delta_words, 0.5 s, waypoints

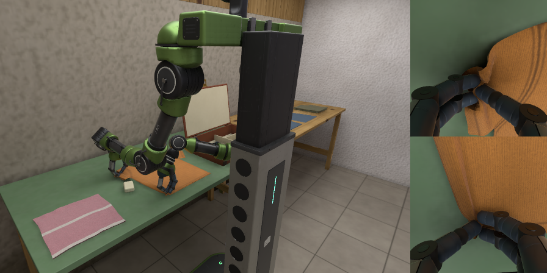R -167 650 999, 0 100 1, 68 -1 73, 0, tips 0 -5 142, 12 7 144, -12 6 144. L -443 650 1151, -2 100 -3, 68 4 73, 0, tips 0 5 142, 12 -7 144, -12 -7 144. Base. Camera 665, 1 35 94, 100 -2 0

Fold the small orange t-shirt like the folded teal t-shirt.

R left 4 up 1 near 2 tipaway 0t500521487i500481490m500482491 L left 2 up 5 near 2 tipaway 0t500479487i500518491m500518491 B500500500
